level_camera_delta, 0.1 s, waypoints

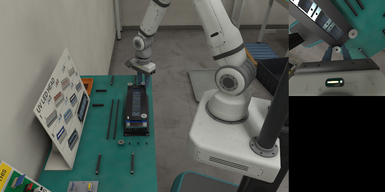R -9 702 1006, 0 100 0, -75 0 67, 32. Base. Camera 1600, 0 61 79, 100 1 0

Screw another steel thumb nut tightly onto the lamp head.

R500500500499439500501 B501500500
